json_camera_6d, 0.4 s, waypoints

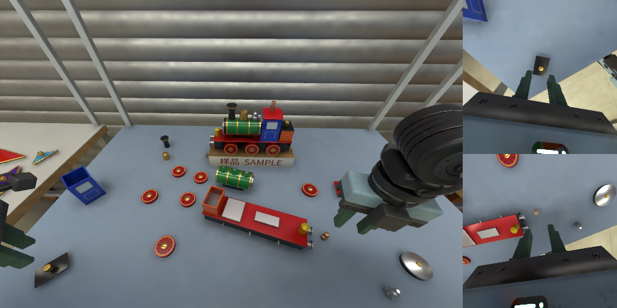R 240 140 331, -1 73 69, 95 22 -22, 32. L -399 187 316, 0 74 68, 63 53 -57, 32. Base. Camera 449, 0 -73 -69
{"right": {"position": [0.240, 0.140, 0.331], "rotation": [0.309, -0.653, 0.691, 0.951, 0.217, -0.221], "gripper": 0.032}, "left": {"position": [-0.399, 0.187, 0.316], "rotation": [0.780, -0.423, 0.461, 0.625, 0.530, -0.573], "gripper": 0.032}, "base": [0.000, 0.000, 0.000]}

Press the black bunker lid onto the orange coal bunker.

{"right": {"position": [0.345, 0.131, 0.289], "rotation": [0.301, -0.655, 0.693, 0.953, 0.212, -0.214], "gripper": 0.032}, "left": {"position": [-0.399, 0.217, 0.336], "rotation": [0.780, -0.423, 0.460, 0.625, 0.531, -0.572], "gripper": 0.032}, "base": [0.000, 0.000, 0.000]}
